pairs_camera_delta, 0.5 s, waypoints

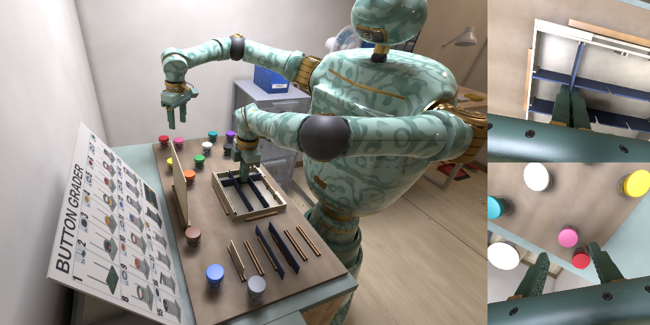R -242 -147 949, -9 83 55, -37 48 -79, 58. L -1 50 853, -9 83 55, 39 54 -75, 2. Base. Camera 552, 9 -83 -55

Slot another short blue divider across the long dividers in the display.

R: position x=+0 y=+0 z=+1 | L: position x=+0 y=+0 z=+0 rotation rx=-0.1 ry=+0.1 rz=-0.2 grip=+12 | base forward=+0 left=+0 turn_left=+0.0
